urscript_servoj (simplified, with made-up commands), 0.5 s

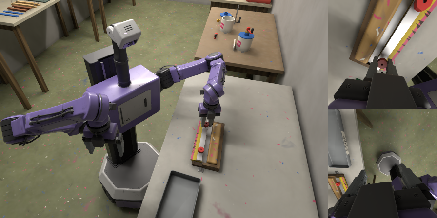R joints 165 57 57 104 73 149 -150, 360 -280 227, 0 0 -100, -72 -69 0, 94. L joints 121 57 82 115 71 123 159, 424 206 63, 0 0 -100, -61 -80 0, 26. Torso joints 551. Base. Camera 822 -431 871, -53 48 -70, 66 75 1
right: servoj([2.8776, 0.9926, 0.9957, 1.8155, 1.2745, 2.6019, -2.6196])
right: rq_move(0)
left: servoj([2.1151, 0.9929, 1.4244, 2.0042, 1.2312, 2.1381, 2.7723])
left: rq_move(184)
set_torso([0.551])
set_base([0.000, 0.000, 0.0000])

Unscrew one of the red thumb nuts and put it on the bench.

right: servoj([2.8790, 0.9891, 0.9943, 1.8109, 1.2743, 2.6043, -2.6237])
left: servoj([2.1937, 0.9657, 1.4407, 2.0950, 1.3300, 2.1467, 1.9829])
left: rq_move(255)
set_torso([0.550])
set_base([0.000, 0.000, -0.0001])
